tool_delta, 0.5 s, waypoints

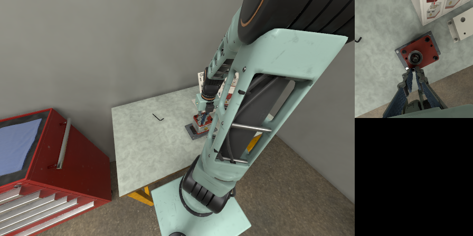R 137 523 417, 0 100 0, 98 0 19, 11. Base. Camera 661, 0 76 65, 100 0 0

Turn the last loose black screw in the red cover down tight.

R502495500499500606510 B500500500
